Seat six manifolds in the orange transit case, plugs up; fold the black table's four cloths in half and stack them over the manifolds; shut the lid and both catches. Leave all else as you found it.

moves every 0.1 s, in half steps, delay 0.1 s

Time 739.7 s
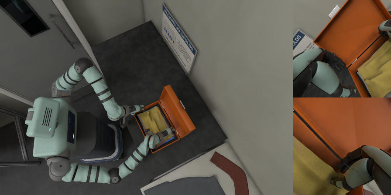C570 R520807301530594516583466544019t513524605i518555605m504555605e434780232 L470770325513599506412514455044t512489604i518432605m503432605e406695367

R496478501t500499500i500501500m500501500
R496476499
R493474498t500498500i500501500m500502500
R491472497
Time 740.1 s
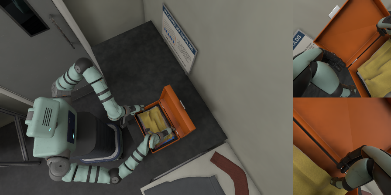C570 R520804301530594516583466544021t513523605i518556605m503556605e435778232 L470770325513599506412514455044t512489604i518432605m503432605e406695367

R488470496t500498500i500502500m500502500
R485466494
R482462489499500503500t500498500i500502500m500502500
R476456485497502505500i500502500
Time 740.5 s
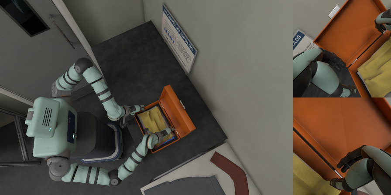C570 R518797300530594516583466544024t513521605i518558605m503558605e435776229 L470770325513599506412514455044t512489604i518432605m503432605e406695367

R471450482496502508500t500497500i500503500m500503500
R469448483496500508500m500502500
R469448483496500508500t500497500i500503500m500503500
R469450483494500508500
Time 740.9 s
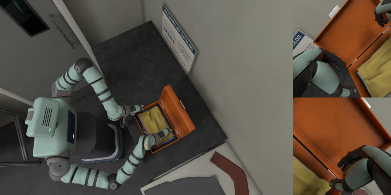C570 R512788297526596514585470544029t512518605i518561605m503561605e436772225 L470770325513599506412514455044t512489604i518432605m503432605e406695367

R468450481494500508500t500497500i500503500m500503500
R470448480497502509500i500502500
R471450482497502509500t500497500i500502500m500503500
R472452484496500508500
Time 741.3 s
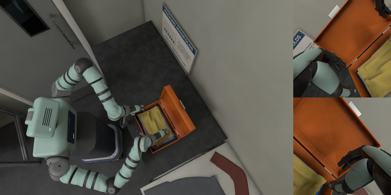C570 R506777292520597511587477544035t512516605i518564605m503564605e436766220 L470770325513599506412514455044t512489604i518432605m503432605e406695367

R475460487496500506500i500502500
R482470491i500501500
R490482495499500503500
hold
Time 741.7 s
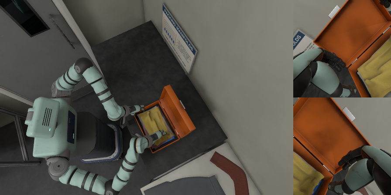C570 R501769289517598508588482545039t512514605i518565605m503566605e436760218 L470770325513599506412514455044t512489604i518432605m503432605e406695367

hold
hold
B503502505
B512508519
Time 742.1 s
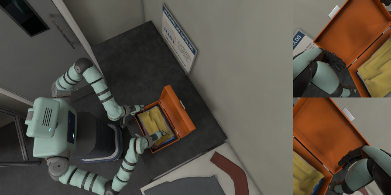C570 R500769289516598508588482545039t512514605i518565605m503566605e436760218 L470770325512599506412514455044t512489604i518432605m503432605e406695367

B522515535
B526519542
B523517536
B514509521
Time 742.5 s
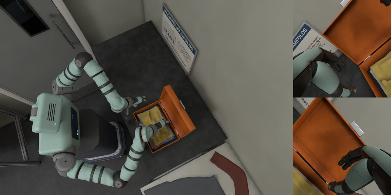C570 R508769310515598510583482553039t512514605i518565605m503566605e451760234 L475770343512599507416514447044t512489604i518432605m503432605e407695380

hold
hold
hold
hold
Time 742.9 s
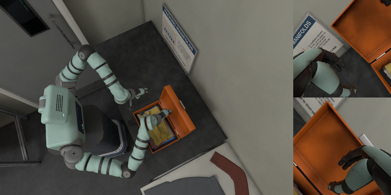C570 R510768319515598510581482556039t512514605i518565605m503566605e456760239 L476769351512599508418514444044t512489604i518432605m503432605e406694385

hold
hold
hold
hold
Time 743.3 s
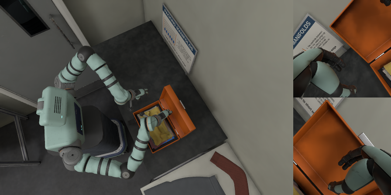C570 R511769320514598510581483556039t512514605i518565605m503566605e456760240 L477770352511599507418513444044t512489604i518432605m503432605e407695385

hold
R498488501 L494496502
R506478506500502500500t500501500 L494500513
R512464511501504497500i500499500m500498500 L491500524
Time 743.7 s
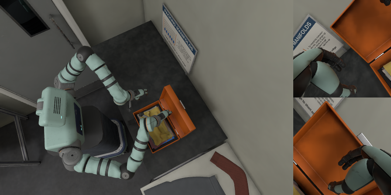C570 R510768318515598510581482556039t512514605i518565605m503566605e456759240 L476770351512599508418514444044t512489604i518432605m503432605e407695385

R515450512501506496500t500502500i500497500m500497500 L485498530
R516442511501506496500t501506499i500496500m500498500 L478498535
R520442515503506497500t500502500i500498500m500498500 L475498538
R530450520503506497500t500504500i500498500 L475498540
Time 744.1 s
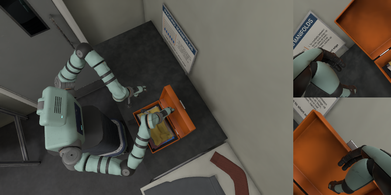C570 R515758321517598510583480552034t512516605i518563605m503563605e457753245 L473770357512599507418514444044t512489604i518432605m503432605e404694390

R537460521501508496500t501510498i500494499m500496499 L476498542
R542468524501508496500t500502500i500498500m500499500 L476498542
R545472527501508497500t501507498i500494499m500496499 L476500542
R547478527501506497500t499497501i500500501m500499501 L478500541
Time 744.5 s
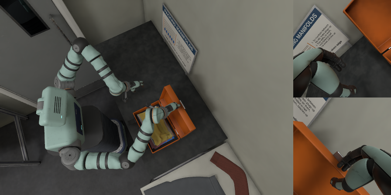C570 R523750325519598511585479548024t513523604i518558605m503561605e458746255 L468770366512599507418514444044t512489604i518432605m503432605e399693398

R544486523t500501500i500499500m500499500 L475498540
R535496518t500507499i500495499m500498500 L475498540
R526504515t500499500i500499500m500499500 L477498539
R515512508i500501500m500498500 L480498534e480512534
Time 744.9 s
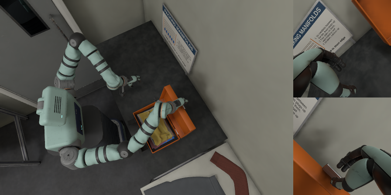C570 R533747331519598511586478546021t513524604i518556605m503559605e456740268 L463771376512599507418514444044t512489604i518432605m503432605e393693406

R507516502 L482498527e485518537
R502514499 L487498519e492516526
R499508498499502498500 L493496511
L495498504
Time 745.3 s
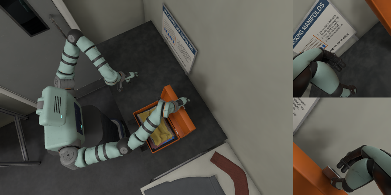C570 R536750332520597510586478545022t513522604i518557605m503557605e456740271 L460771382512599507418514444044t512489604i518432605m503432605e388696413

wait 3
L497496499
R496498499
Rt500504500i500498500m500499500
R495500497t500503500i500497500m500497500
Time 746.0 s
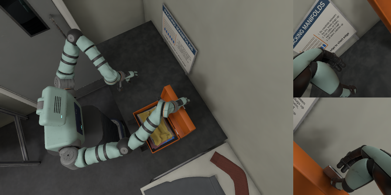C570 R536751333520597510587477545023t513522604i518557605m503557605e456740271 L459771383512599508418514444044t512489604i518432605m503432605e387696414

R495502497t500499500i500501500m500500501
R495502497t500503500i500498500m500498500
R495502497503498501500t500500501i500499501m500498500
R495502497t500503501i500496501m500495500
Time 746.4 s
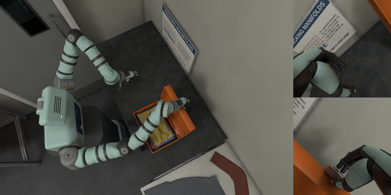C570 R536752333520597510587477545020t513524604i518556605m503556606e456741270 L459771383512599507418514444044t512489604i518432605m503432605e387696414

R497500497500500500500t500499500i500499500m500499500
Rt500504499i500496499m500498499
Rt500509498i500494498m500496499
R497500499t500509498i500494498m500496499
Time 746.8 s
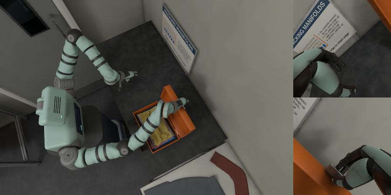C570 R535752332520597511586477545013t513527604i518553605m503553605e456742270 L459771383512599508418514444044t512489604i518432605m503432605e388696414

Rt501508498i500495498m500497499
hold
R497498499t501507498i500497500m500498500
hold
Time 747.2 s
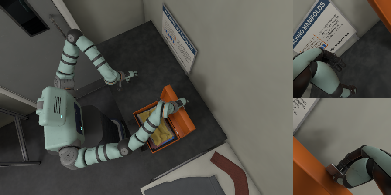C570 R535752332520597511586477545004t513531603i518548604m503548604e456742270 L459771383512599508418514444044t512489604i518432605m503432605e388696414

Ri499497499
Ri499497499
Rt500504499i500498500
Rt500503499i500499500
Rt500501500i500501500m500501500
hold
R495498497t500500501i500501500
R489496493501500496500i500501500
R484494491504500492500t500499500
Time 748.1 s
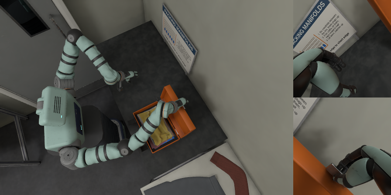C570 R535752332520597511586477545005t513531604i517549605m503549605e456742270 L459771383512599507418514444044t512489604i518432605m503432605e388696414

R478492486505500490500t500498500
R471492482506500487500m500499500
R466492482508500487500
R461492479509500484500t500499500
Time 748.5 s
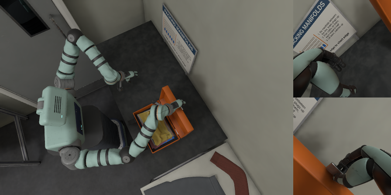C570 R531751330529595515584467544006t513531604i518550605m503550605e458747260 L459771383512599507418514444044t512489604i518432605m503432605e387696414

R459494478509500482500t500501500i500498500
R459496478509500482500
R461496477509500484500t500501500m500498500
R461498477511500484500
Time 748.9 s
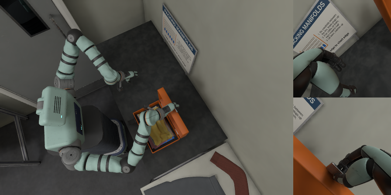C570 R522750326542588521578453541005t513532604i518550605m503550605e457754248 L459771383512599507418514444044t512489604i518432605m503432605e387696414

R459500478511500482500
R459502478509500482500t500499500i500499500
R459504478509500482500e486528458
R461506479509500482500t500498500m500499499
